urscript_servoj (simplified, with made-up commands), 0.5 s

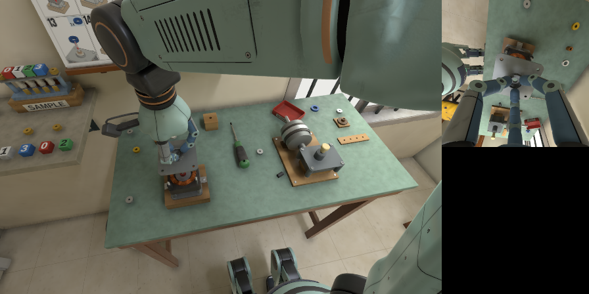R joints -39 1 101 -8 70 56, 328 243 200, 0 0 -100, 96 -26 0, 17, tips 0 -15 145, 15 8 146, -16 8 146. Torso joints 150. Base. Camera 54 196 571, 57 -12 -81, -20 -98 0
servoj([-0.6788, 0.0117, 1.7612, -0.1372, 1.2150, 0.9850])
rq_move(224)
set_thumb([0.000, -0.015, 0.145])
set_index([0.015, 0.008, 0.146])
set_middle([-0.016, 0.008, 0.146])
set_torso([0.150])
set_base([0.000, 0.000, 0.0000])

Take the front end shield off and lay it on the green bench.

servoj([-0.6338, -0.0721, 1.8261, -0.1289, 1.2283, 0.9357])
rq_move(250)
set_thumb([0.000, -0.006, 0.141])
set_index([0.001, 0.000, 0.138])
set_middle([-0.003, 0.002, 0.139])
